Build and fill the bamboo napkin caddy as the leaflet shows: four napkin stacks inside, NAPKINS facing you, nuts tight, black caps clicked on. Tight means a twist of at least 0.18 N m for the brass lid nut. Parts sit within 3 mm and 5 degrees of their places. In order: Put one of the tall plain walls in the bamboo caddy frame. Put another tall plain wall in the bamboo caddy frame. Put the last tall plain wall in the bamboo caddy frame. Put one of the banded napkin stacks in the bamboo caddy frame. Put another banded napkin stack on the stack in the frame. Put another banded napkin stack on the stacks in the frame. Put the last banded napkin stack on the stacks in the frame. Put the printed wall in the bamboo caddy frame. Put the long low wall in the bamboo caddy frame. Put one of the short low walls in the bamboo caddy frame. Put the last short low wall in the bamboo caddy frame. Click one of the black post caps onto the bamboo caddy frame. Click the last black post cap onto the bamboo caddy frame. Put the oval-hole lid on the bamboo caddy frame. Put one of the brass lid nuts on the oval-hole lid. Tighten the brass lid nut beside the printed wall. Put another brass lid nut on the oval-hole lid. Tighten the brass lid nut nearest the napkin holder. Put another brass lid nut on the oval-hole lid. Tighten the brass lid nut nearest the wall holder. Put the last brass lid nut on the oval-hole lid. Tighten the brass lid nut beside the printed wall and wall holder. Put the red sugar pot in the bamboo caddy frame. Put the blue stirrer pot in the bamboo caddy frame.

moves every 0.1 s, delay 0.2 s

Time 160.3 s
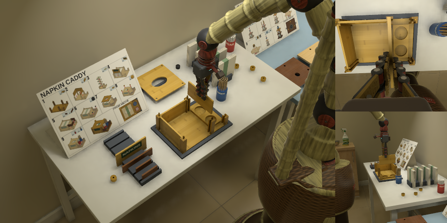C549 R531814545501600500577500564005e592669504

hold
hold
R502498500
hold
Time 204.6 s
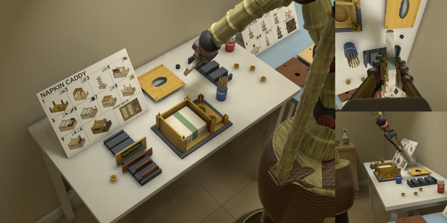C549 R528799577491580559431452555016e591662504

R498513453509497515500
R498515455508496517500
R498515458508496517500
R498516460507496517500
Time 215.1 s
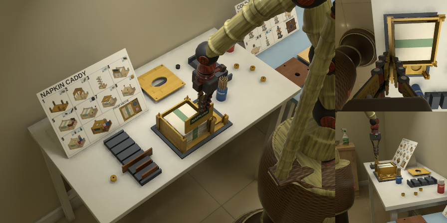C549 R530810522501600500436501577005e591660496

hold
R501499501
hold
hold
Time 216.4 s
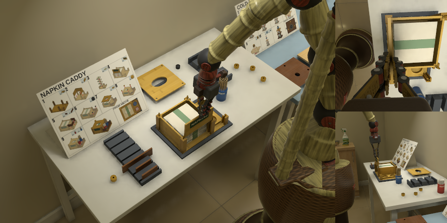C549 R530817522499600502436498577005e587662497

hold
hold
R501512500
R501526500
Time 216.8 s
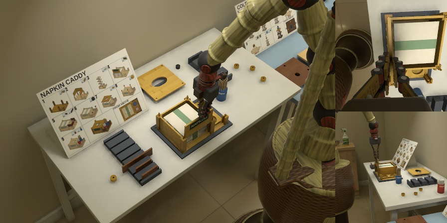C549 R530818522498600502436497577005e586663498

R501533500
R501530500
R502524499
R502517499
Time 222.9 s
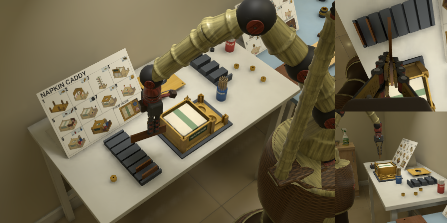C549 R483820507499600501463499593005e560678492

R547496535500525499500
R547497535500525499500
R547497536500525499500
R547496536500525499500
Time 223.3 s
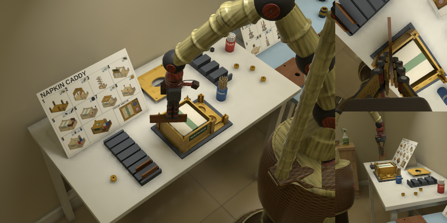C549 R503817522499600500499500600005e571671499

R547496536501525499500
R548497535501525499500
R548497535501525499500
R545500534501525499500
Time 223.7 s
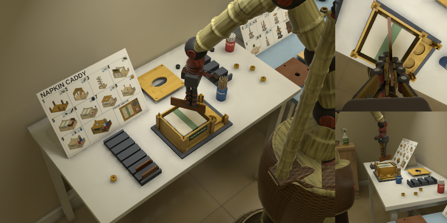C549 R522816538500600500536501593005e582667506

R541507531500524499500
R533516525500520499500
R522524517501514499500
R513528509501507499500
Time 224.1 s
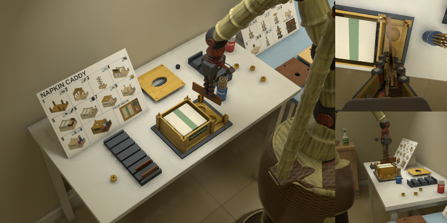C549 R541817552500600499567501574005e591665512

R506528503501503500500
R503520500
R502508499
hold
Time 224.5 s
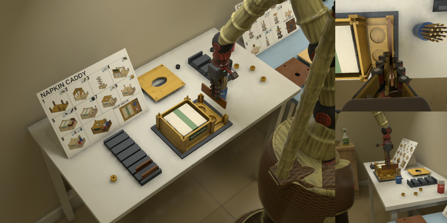C549 R547829558501600499577500564005e587671520

hold
hold
R501500499
R502502498
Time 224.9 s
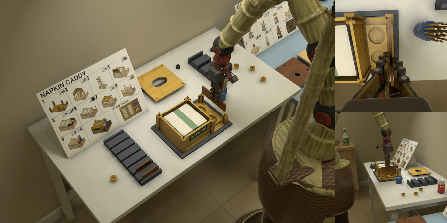C549 R547831558500600500577500564005e586672521

R502508498499501500500
R501513499
R501512500500500500500
R501507499
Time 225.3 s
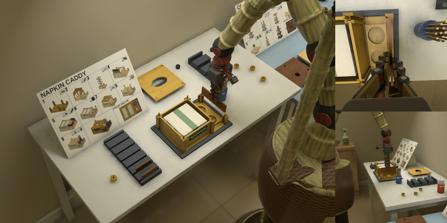C549 R547833557501600499577500564005e585673522

R502502499
R502499499
hold
hold
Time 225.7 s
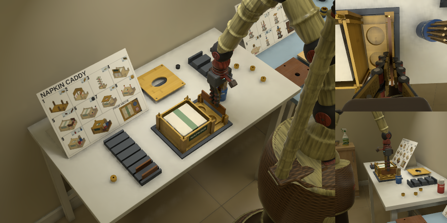C549 R547838557501600499577500564005e582675524

R501510499
R501521499
R501523499
R501516500
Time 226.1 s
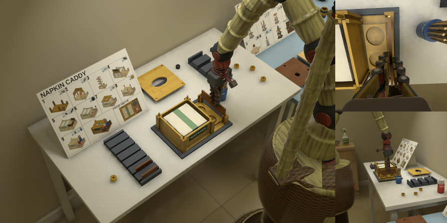C549 R547839557501600499577500564005e581677525

R502508499
hold
hold
hold
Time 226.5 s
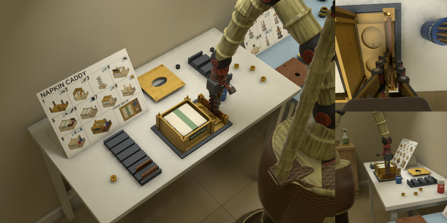C549 R547848557501600499577500564005e577682529

R501498500500500500520
hold
hold
hold
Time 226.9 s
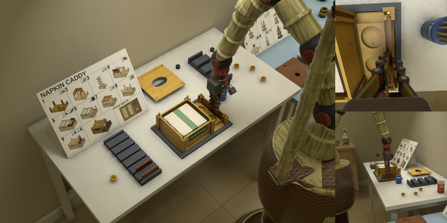C549 R547847557501600500577500564005e577682529

hold
hold
hold
hold
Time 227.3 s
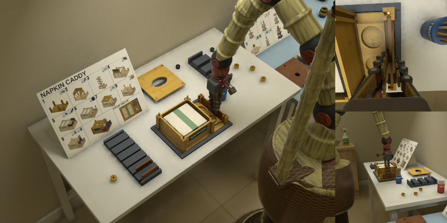C549 R547847557501600500577500564018e577682529

R501496499
R500482498
R498466496500498500500
R492458490500492500500
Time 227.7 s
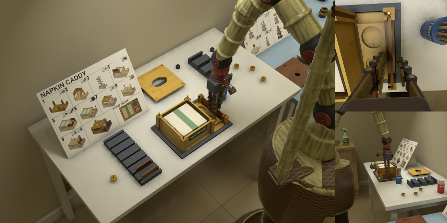C549 R547846557501600499577500564026e577682529

R485459483500486500500
R474465475500481500500
R467474468499478499500
R462484463499477499500
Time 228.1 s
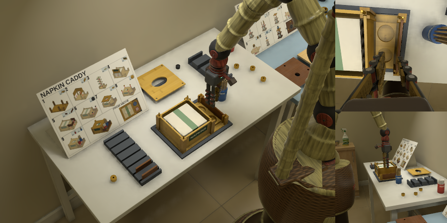C549 R542830552500600500567500574026e584672519

R459491460499477500500
R459497458499476500500
R459499459500476501500
R460500459499476501500
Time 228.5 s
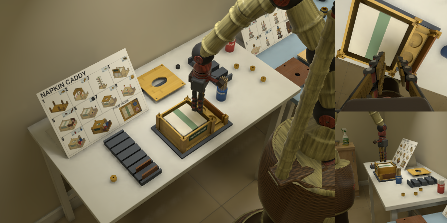C549 R525824536501600500538499592026e580669508

R460500458499477501500
R459500458499477501500
R459500459499476501500
R459500459499476501500
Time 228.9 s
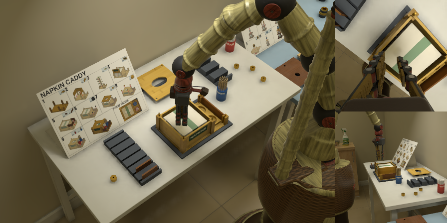C549 R508824519501600501505499600026e571673499

R459501459499476501500
R459505459499477501500
R461511460499477501500
R466520465500477501500
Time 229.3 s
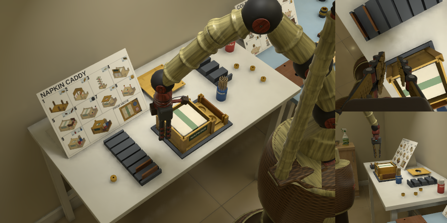C549 R489825501501600501470500595026e562678491

R471528470500478501500
R479536478499483501500
R487539486499490501500
R495535493499495501500
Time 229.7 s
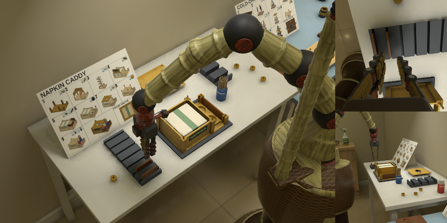C549 R475835487501600501441500581026e550688483

R500526497
R502513499
R502503499
hold
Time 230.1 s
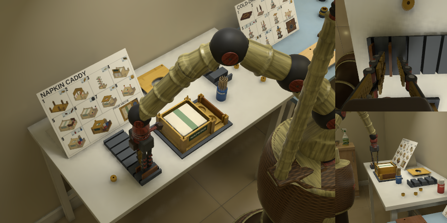C549 R472849485501600500435501576026e541699482

hold
R501499500500500500474
hold
hold
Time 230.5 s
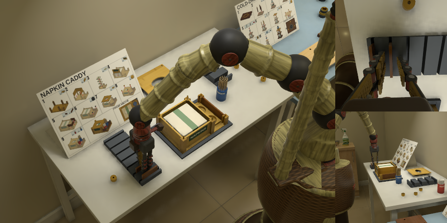C549 R472849484500600500436500576026e541699482

hold
hold
hold
hold
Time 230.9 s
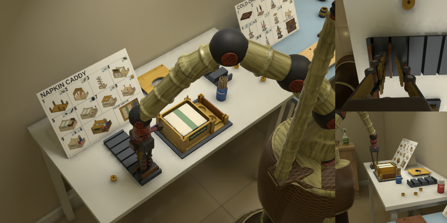C549 R472849485500600500436500576019e541700482

hold
hold
hold
R501495500
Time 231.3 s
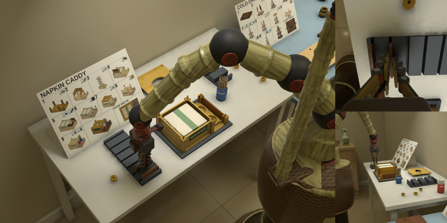C549 R472849484500600499436501577006e541700482

R502480501
R504462505
R510451513
R517450523
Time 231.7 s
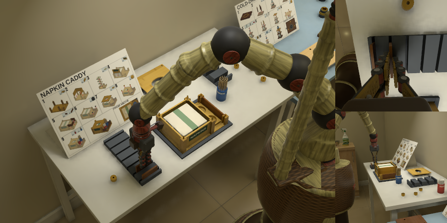C549 R473845485500600499436501577005e542698482

R523457533
R528465542
R531475547501500499500
R533482550
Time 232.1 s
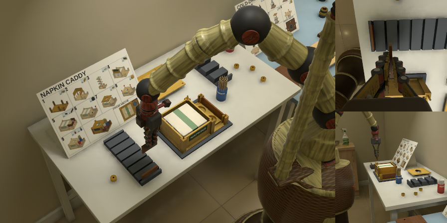C549 R480825496499600499435500576005e554684487

R534487550
R534488551
R535488551
R535488552
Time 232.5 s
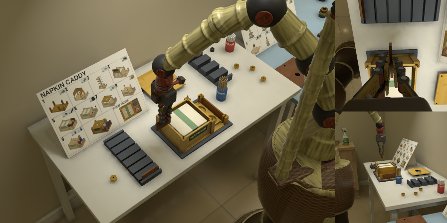C549 R493818518499600499435500576005e565676496

R535490552
R535492551
R535494551
R535496551
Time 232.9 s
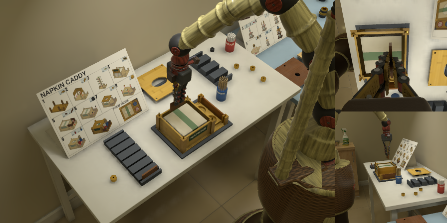C549 R507814540499600499435500576005e575672506

R533503549
R529509543
R521515530
R512516516
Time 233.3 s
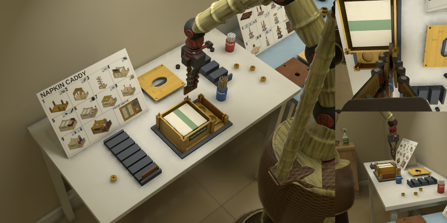C549 R521815562499600499435501576005e581672515

R505511506
hold
hold
hold
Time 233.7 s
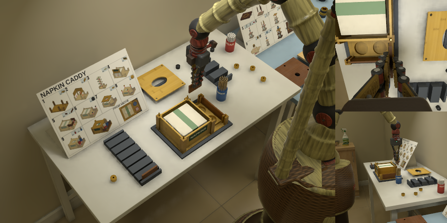C549 R525820568500600500435500576005e581675521

hold
hold
R502500500500501500500
R502502500500502500500
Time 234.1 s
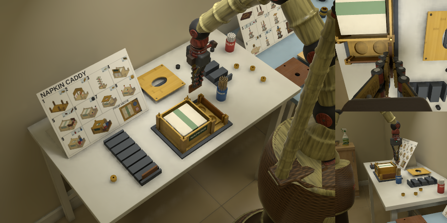C549 R525820568500600500435500576005e581675521

R501510500
R501518500
R501518500
R501512500
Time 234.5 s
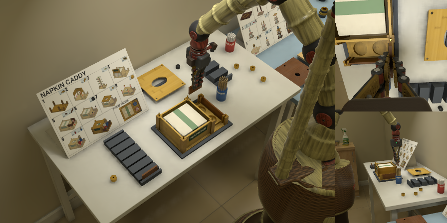C549 R525824569500600500437501578005e580676522

R502504499
hold
R502498499
hold
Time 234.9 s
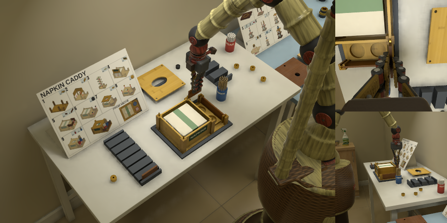C549 R525829569500600500437500578005e577679525

R501500500
R501510499
R501520499
R501520499
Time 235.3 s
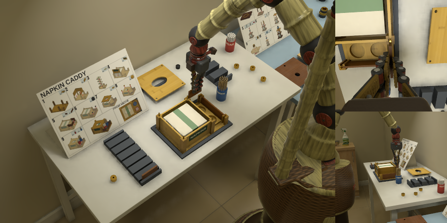C549 R525830569500600500437500578005e577679525

R501512500
R502505500
R502500499
R502498499
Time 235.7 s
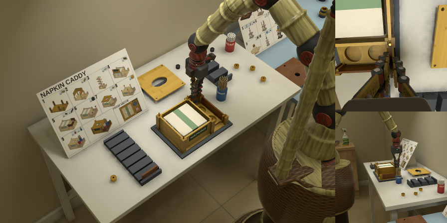C549 R525838569500600500437501578005e573684528

hold
R501500500
R501510500
R502520499
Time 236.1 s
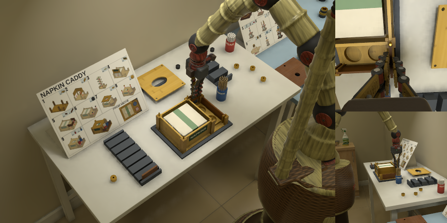C549 R525838569500600500437500577005e573684528

R502522499
R501517500
R501507499
hold
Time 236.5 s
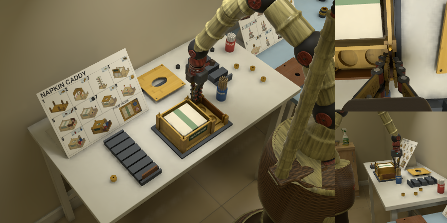C549 R525846569500600499437501577005e570689530

hold
hold
R501499500500500500520
hold
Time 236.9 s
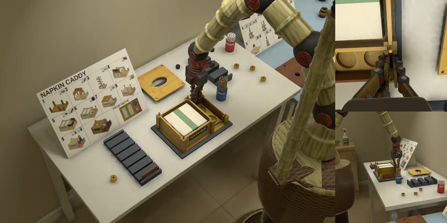C549 R525847568500600500437500578005e569690531

hold
hold
hold
hold
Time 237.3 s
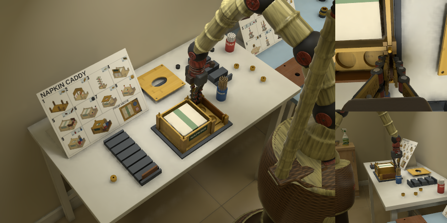C549 R525847569500600500437500578009e569690531

hold
hold
R502495499
R502479499
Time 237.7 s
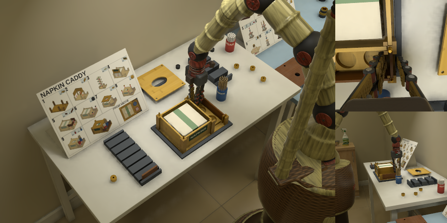C549 R525847569500600500437500578026e569690531

R500462498
R497451493
R494450485
R487458473
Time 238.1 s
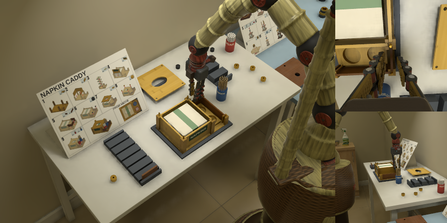C549 R525837568500600500437500578026e573685528

R481469462
R476483452
R473493447
R472500444499499500500
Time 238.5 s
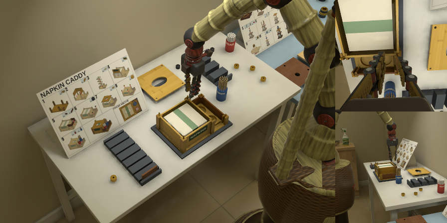C549 R518821555500600501437499578026e577675516

R472504444
R473506444
R473506444
R473507444
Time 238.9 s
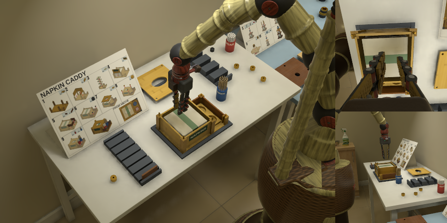C549 R506822531501600501436500577026e572675505

R472508444
R473511444
R473513445
R474518446
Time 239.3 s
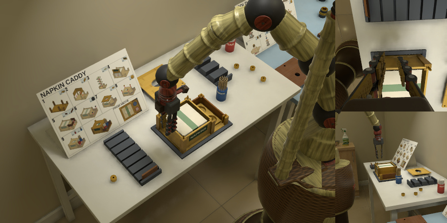C549 R494826508501600501436500577026e564678494

R474523449
R478531456
R483536464
R490535478
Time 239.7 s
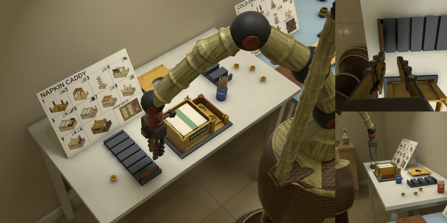C549 R482835485501600501436500577026e554686483

R496528489
R500515497
R501504499
hold
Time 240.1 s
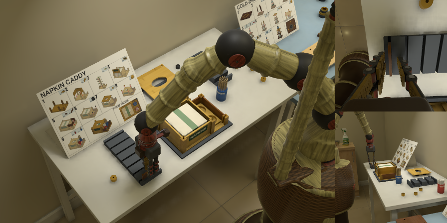C549 R478849477501600501436500577026e545697477

hold
R501497499500500501474
R502496500
hold
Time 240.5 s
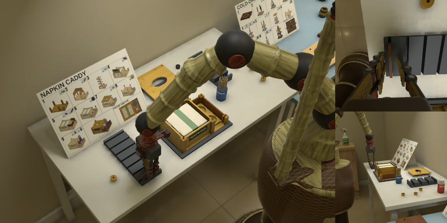C549 R478849477500600500436500577026e544697477

hold
hold
hold
R501498499
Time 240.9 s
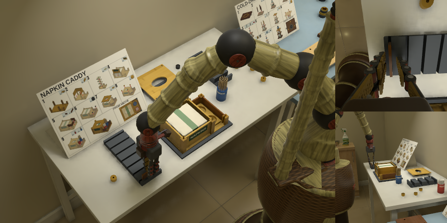C549 R479849477500600500436500577020e545697477

R501495499
R502481501
R505464503
R512453509
